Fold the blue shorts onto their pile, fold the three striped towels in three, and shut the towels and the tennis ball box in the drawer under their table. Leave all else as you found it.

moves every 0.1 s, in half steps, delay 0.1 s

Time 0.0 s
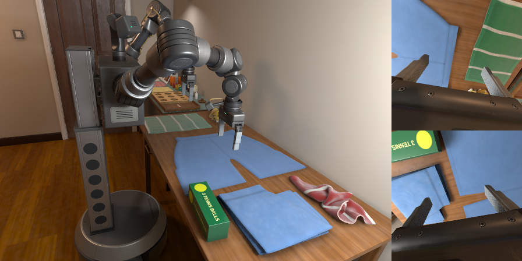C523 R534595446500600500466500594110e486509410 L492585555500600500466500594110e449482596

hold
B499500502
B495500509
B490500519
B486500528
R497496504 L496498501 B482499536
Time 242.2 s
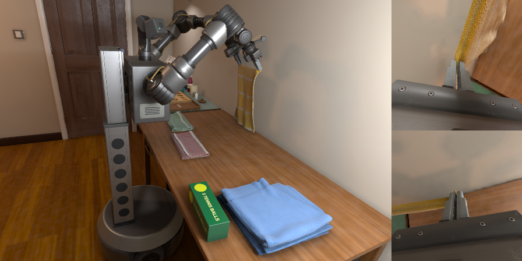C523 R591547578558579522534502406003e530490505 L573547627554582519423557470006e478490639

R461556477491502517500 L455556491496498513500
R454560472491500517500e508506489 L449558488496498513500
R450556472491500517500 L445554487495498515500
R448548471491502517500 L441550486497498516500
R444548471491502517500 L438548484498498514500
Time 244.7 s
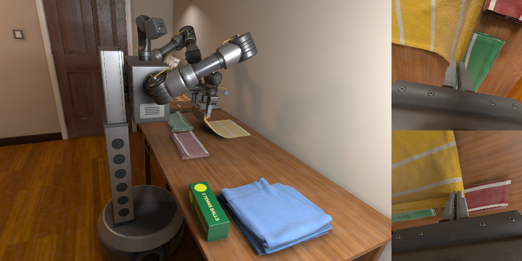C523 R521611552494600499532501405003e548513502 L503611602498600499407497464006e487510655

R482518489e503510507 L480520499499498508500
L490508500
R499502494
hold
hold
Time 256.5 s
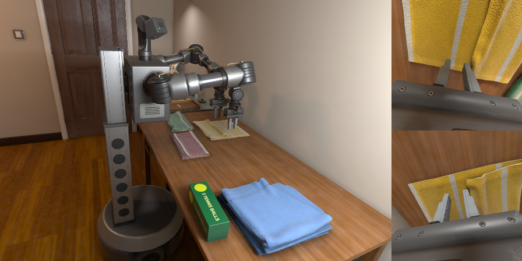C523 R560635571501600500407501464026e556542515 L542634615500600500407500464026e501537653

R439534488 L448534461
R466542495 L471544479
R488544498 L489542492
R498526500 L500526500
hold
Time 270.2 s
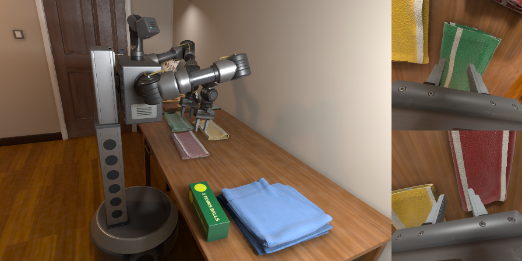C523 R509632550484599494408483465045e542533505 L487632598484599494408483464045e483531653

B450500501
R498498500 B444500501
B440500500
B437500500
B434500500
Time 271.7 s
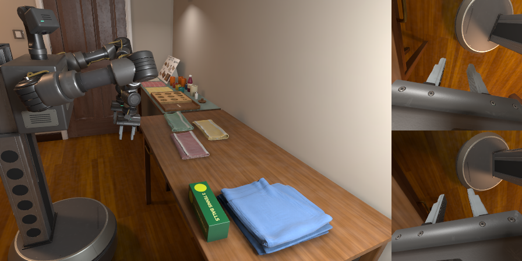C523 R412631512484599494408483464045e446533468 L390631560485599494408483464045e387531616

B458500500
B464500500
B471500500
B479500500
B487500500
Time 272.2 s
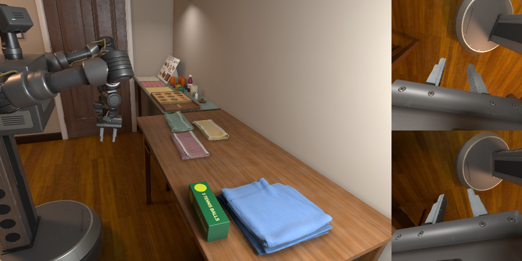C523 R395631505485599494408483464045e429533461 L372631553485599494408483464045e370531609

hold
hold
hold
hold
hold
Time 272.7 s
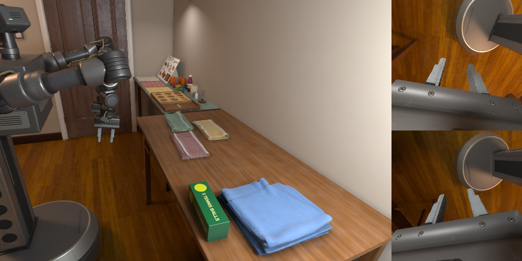C523 R394632505484599494408483464045e428533460 L372632553484599494408483464045e368531608

R503506505505498495500 L505496505500492498500
R512516512510496489500 L515496510501482496503
R517524519517496483500 L524494516501474492500
R520526526522494479500 L529490519500468490503
R522528526522492477500 L529488519500466490500
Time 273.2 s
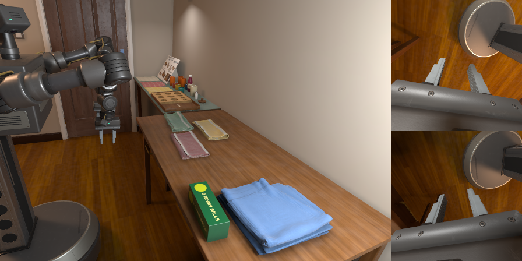C523 R397636509496600504408498460045e428536461 L376630556491599492415488448050e366531612

R524528526522492475500 L529488521502464490500
R524528526522494475500 L531490521502464490500
R522528526524494478500 L531490521500464490504
R522528526524492478500 L531490521500464490500
R522526526522492475503 L531488521501466492500
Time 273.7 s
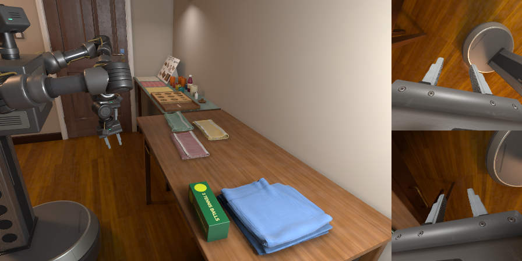C523 R404644516516596525414526456045e430545462 L384627561503600490436494423054e361530618

R522526526522494475500e503542507 L531488521501466492500e489488506
R520526526524494478500e506548499 L531488523502464490505
R522526526524492476500e508558487 L531488523502464488500
R522526526524492476500e507572471 L531490523502464490500
R520524528524492478500 L529490523500466490500
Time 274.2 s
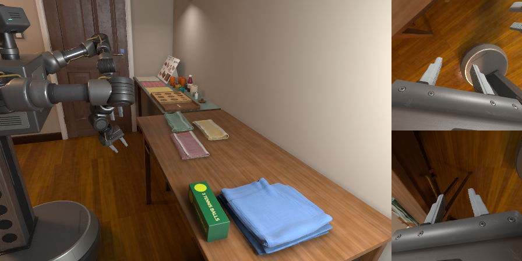C523 R410651523534583545426553459048e431560460 L393624567514599494464499407059e359528620

R518524525522494477500 L529490523500466490504
R517520521519494481500 L525490518501470492500
R511516518517494484500 L520492515501476494500
R514512516517496484500e489582419 L518492513501478494500
R512510516514496486500e481578440 L518492515501478494500
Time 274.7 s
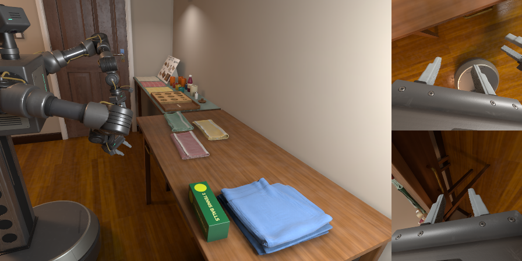C523 R413657528544567559438571466048e430582442 L399622572522598499490501401063e358527621

R516510515514496486500e478572462 L518492515501480494500
R516512517517494484500e475570480 L518494515501478494503
R519512519519494481500e469576489 L521492518501474492504
R520514524522494477500e461584492 L525490520501470492500
R522518526524494476503e455586489 L527488523501466492500
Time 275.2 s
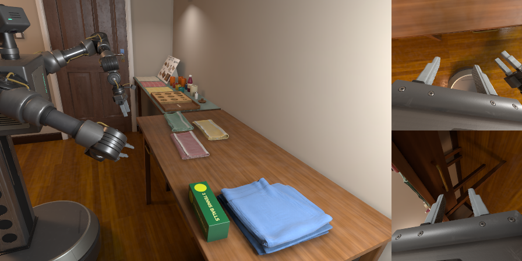C523 R417660532550554568449582472048e425597437 L404620576527596504510502401067e358526620

R522518526526494476500e453580488 L528488525502466490500
R518516523524494478500e457566491 L525490520502470490503
R514512516517494481500e466548495 L520492515499476492500
R508506511512496488500e478528496 L513496510501484496500
L505498507
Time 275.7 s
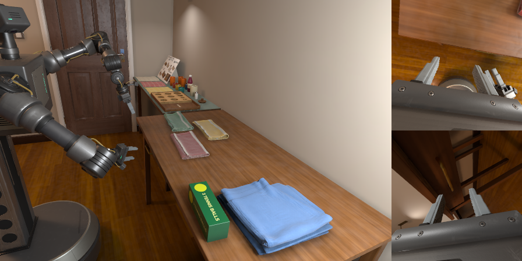C523 R422665537554532578467593485051e415615435 L411617581532594512536500407070e359525618

hold
hold
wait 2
R513500510501502494497
R527502523502506490500
R539504535504510487495
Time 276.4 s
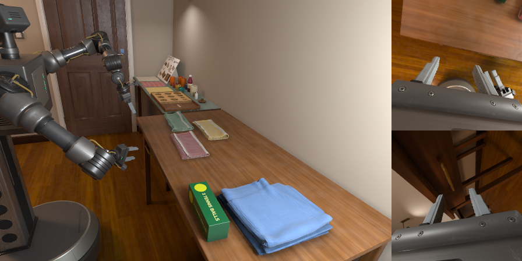C523 R423665538555528578470594487048e413617435 L411617581531594513538500407070e360525617

R546504544505512483493
R547508548503510484500e485516556
R547508548502508488500e489508555
R538504541504504490500
R526504529503502494500
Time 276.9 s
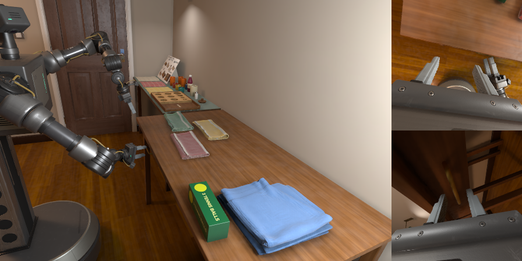C523 R436667550565517574482598492041e409622450 L411617581531594513538500407070e359525617

R512502514
R503500505
hold
hold
R500500500500500500460
hold
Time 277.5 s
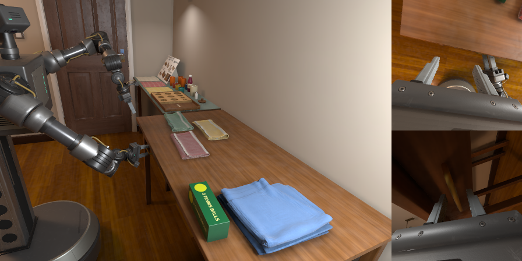C523 R439667553566516574484598493037e408622452 L411617581531594513538500407070e359525617

hold
hold
hold
hold
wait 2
R485502493
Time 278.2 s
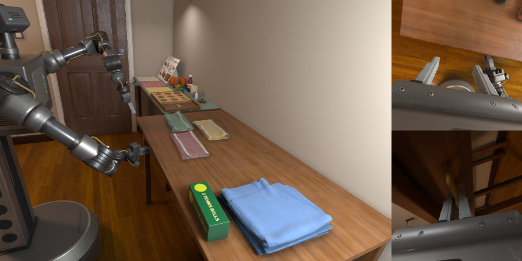C523 R439667553566516574484598494010e408622452 L411617581531594513538500407070e359525617

R470502487
R447502477
R432502471e484520487
R426502468e476526484
R428502468e464538470
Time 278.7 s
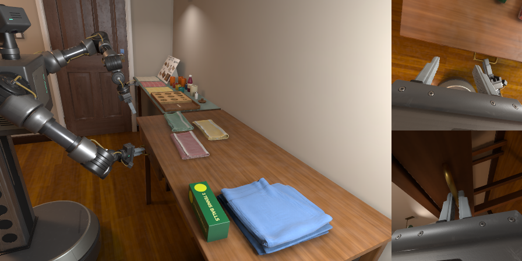C523 R428667549566516573484599493010e405626449 L411618582531594513538500407070e359525617

R428502468e452546460
R426502468e444550456
R426502468e441550454
R424502467e435548453
R426502468e430544454
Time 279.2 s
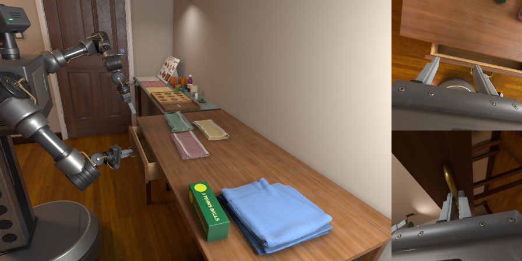C523 R414667543566516573484599493010e395635441 L411618581531594513538500407070e359525617

R426502468e427542454
R426502468e430536458
R426502468e431530460
R438502472e439524466
R451502478e456516475
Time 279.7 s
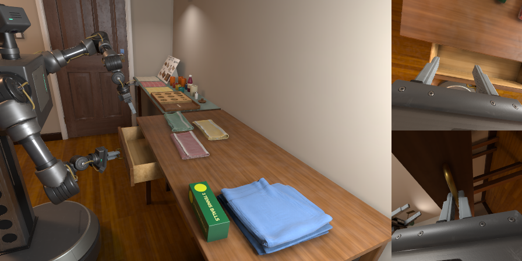C523 R397667535567516573484599493010e374646430 L411618581531594513538500407070e359525617

R468502487
hold
hold
hold
R475502490e476506484
R462502484e457512475
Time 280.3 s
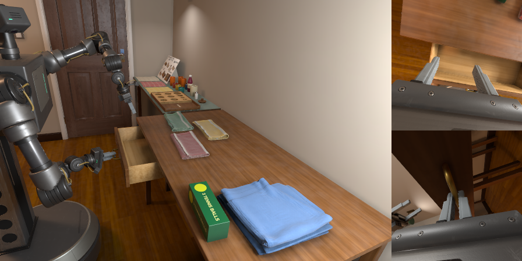C523 R394667534567515573484599493010e370647428 L411618581531594513538500407070e359525617

R453502480
R453502478
R455502480
R459502481e465506480
R468502487e470504483
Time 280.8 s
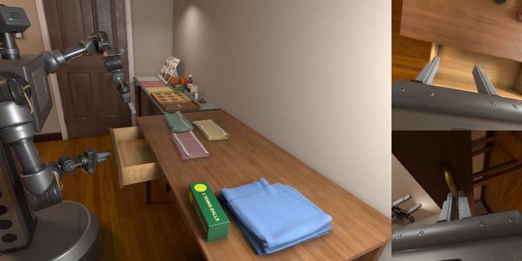C523 R386667531567515573484599493010e362650424 L411618581531594513538500407070e359525617

R479502491
hold
hold
R472502487
R457502481e463504480
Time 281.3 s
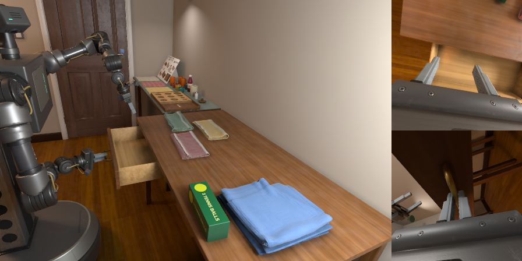C523 R384667530567515573484599493010e360650424 L411618581531594513538500407070e359525617

R449502478e448504471
R451502478
R464502484
hold
hold
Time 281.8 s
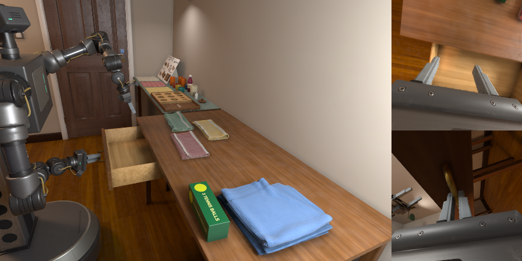C523 R376667527567515573485599493010e351651420 L411617581531594513538500407070e359525617

R472502487
R457502481
R449502478
R451502478
R464502484e471498481
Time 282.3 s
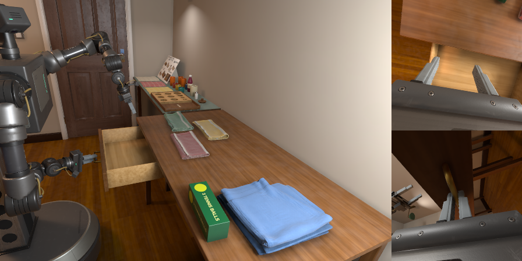C523 R370667524567515573485599493010e346651418 L411618581531594513538500407070e359525617

hold
hold
hold
R489502494500498502530
hold
hold
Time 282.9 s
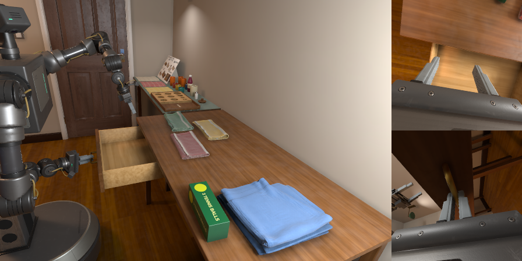C523 R368667523567515573485599493010e344651417 L411618581531594513538500407070e359525617

R491500494
hold
hold
L500500500
hold
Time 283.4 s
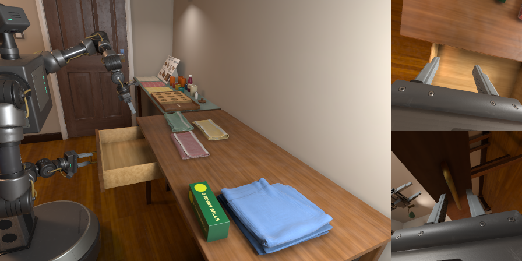C523 R366667523566516574484598493040e344650416 L411617581531594513538500407070e359525617

hold
R481498479 L500500498498498500497
R466492460500500500505e470490461 L502502498498496500500
R465478464502492498500e483486455 L505502497498492500500
R477458482504484499509e515486460 L505502493498490502500
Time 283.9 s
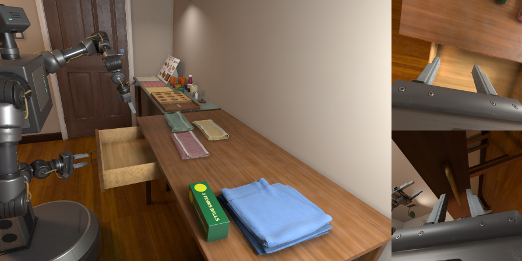C523 R361666518565516574484598493040e341649412 L411618581531594513540499408067e360525617

R489430502504478499500e544486469 L510504491498488502500
R497404516507472497506e560486479 L511506492498486502500
R504402525506472499500e566488493 L509506493498488502500
R513408533504474503507e569492509 L507504493498488502500
R530418541503476507500e581494527 L507502493498486500500
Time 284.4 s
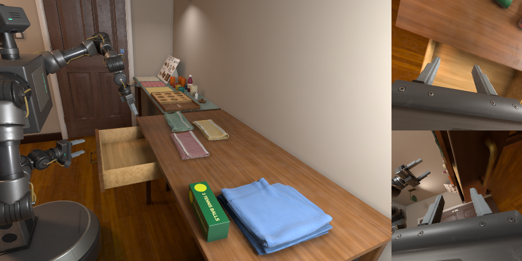C523 R361643521545512588485599494062e355646406 L414619579528595514551498414067e363526613

R547428548501478508504e597490540 L507504493496486501500
R560444544498482512500e613478543 L509506493496486501500
R567464537495488517500e624460536 L509506493496486501500
R578480529492494523500e633440532 L510506489496482501500
R584490522488500526500e642418525 L512504488496480501500
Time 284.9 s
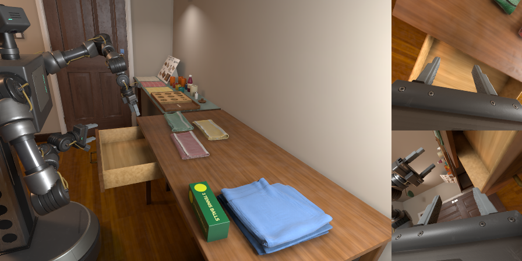C523 R375630531531518593475596490066e378641414 L416620577525596515561496421067e365527611

R589496514485502528500 L512506488496480501500
R589498511485502528500 L512506490496480501500
R588500506485504528500 L514506490496480501500
R587498502485504528500 L514506488496480501500
R584498497485504528500e591314513 L514506486496480501500
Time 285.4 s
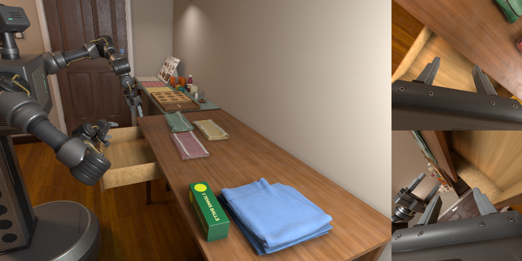C523 R400629534526538589450584479066e420600417 L420622573520597515576494436067e370530605

R582500493481506527500 L515508484493476503500
R577500488477508527500 L515508484493474503500e517506472
R576498480474510524500 L517510484493470503500e516496466
R571500473472510522500 L519508483494470501500e516498466
R570500467470512521500 L522508479494470501500e517510470
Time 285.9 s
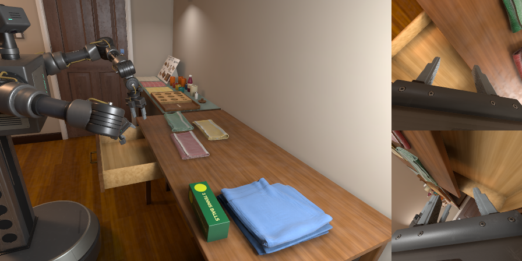C523 R421629529522559578431565469066e431562421 L424624569514598514590493457067e374531598

R569500465470512521500 L522510479493470503500e517516472
R567500462472512522500 L519512481491468503500
R565502464472512520500 L521510481493468503500
R561502463472512520500 L522508479493470503500
R556502467471510518500 L520510479493470503500
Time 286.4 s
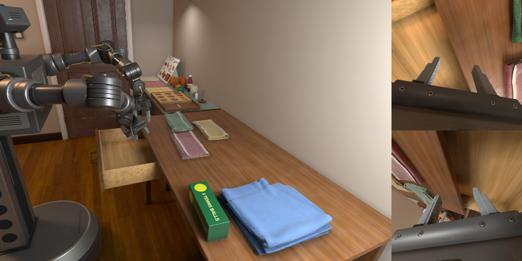C523 R437629520516578560418544464066e431547422 L429627564508599511598494483067e377536592

R552504470469508515500 L519510483494470501500
R549504474468506511500 L519510481494470501500
R547506473466504509500e498464562 L521510481491470503500e511508467
R545504473464504508500 L521510481491470503500e509504467
R545504473464504508500 L519508481494470501500
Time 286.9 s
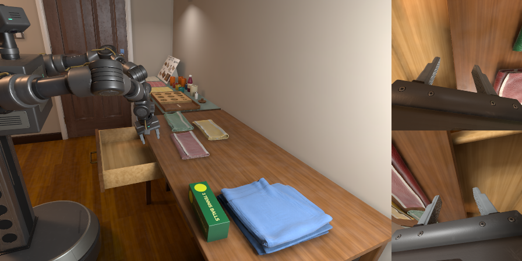C523 R452630511507595531411520460066e430535436 L435630558503600505599496514067e381540582

R541506474465504506500e499500571 L519508481494470501500
R538506476465504506500e498510577 L521510481493472503500
R532506479468504507500 L519508483493474503500
R523504485477504506500 L512506486496480501500
R513502492485502504500 L508502491498486500500
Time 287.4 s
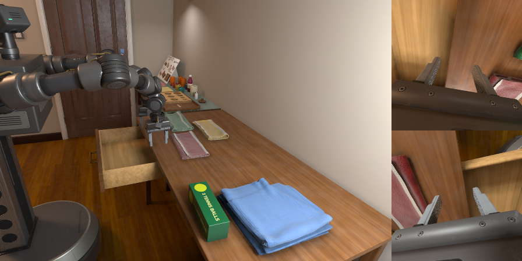C523 R460632505501600505408503460066e430536451 L440632554500600501593500536067e384545575

R505500497 L503500496498494500500
hold
L500500500
hold
B503500499
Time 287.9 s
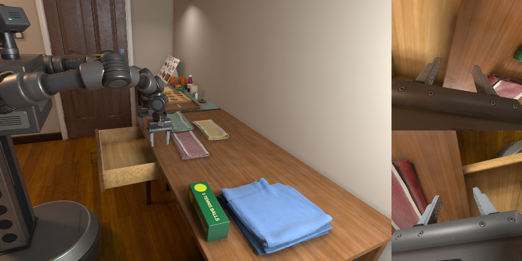C523 R461632504500600500408500460066e429536457 L440632553500600500592500540067e384547573

B513500497
B527500493
B540500490
R508508501 B550499487
B556499485
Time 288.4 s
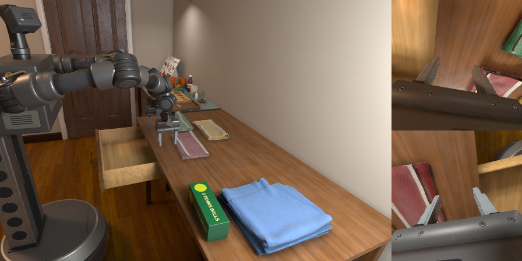C523 R474632505500600501407500462066e438536458 L454632555500600500592500538067e395546576

B557499487
B555499488
B549499488
B540500490
B527500494
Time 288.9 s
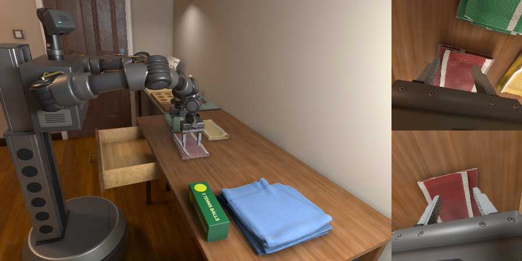C523 R505633506500600500405500467066e468536462 L487633557499600500594501533067e432547581

B514500496
hold
hold
hold
hold
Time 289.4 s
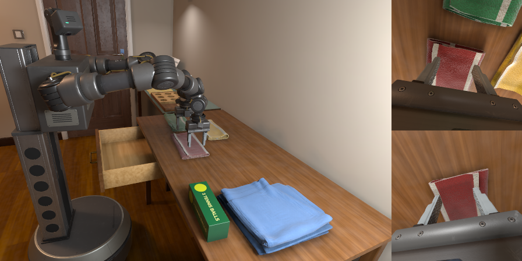C523 R507632506500600501405500468066e471536462 L490632557500600500595500532067e436547582

hold
hold
hold
R496514499e505516497 L499514496
R496530499e507530493 L499530492
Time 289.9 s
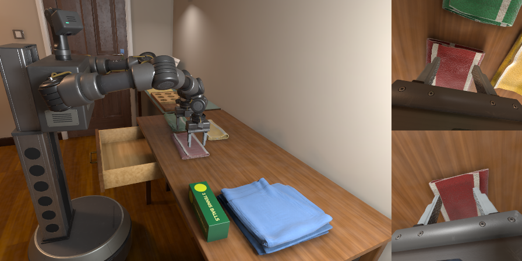C523 R507633506500600500405500468066e471537461 L490633556500600500595500532067e436547581

R496538497e507532495 L500536490
R498534498e506530501 L499534492
R496534499e504524501 L499534496
R498532500e503522505 L498534500
R500520502e502512502 L500522500
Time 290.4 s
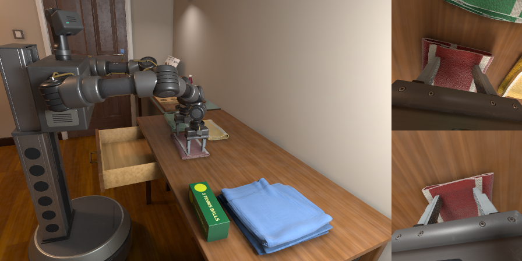C523 R506642506500600500405500468066e473544461 L490641555500600500595500532067e436553580

R500506500e501508504 L500508500500500500497
L500502500500500500496
R500504500 L500504500500500500509
hold
R500504500498500500500
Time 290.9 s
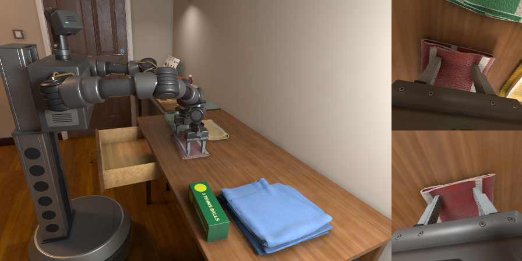C523 R506643506500600501405500468066e473545461 L490643555500600500595500532065e436554580

hold
hold
R500504500500500500495 L500502500500500500495
hold
hold
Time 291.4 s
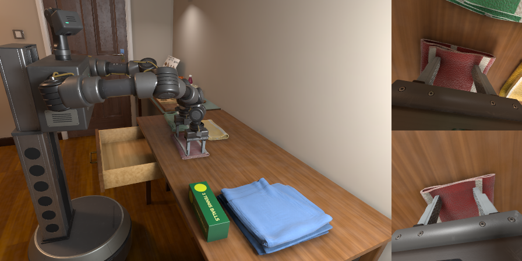C523 R506643506501600500405500468063e473545462 L490643555500600500595500532061e436554580

L500504502500500500497
R500504500500500500497
hold
hold
R500504500500500502495 L500502502500502502495
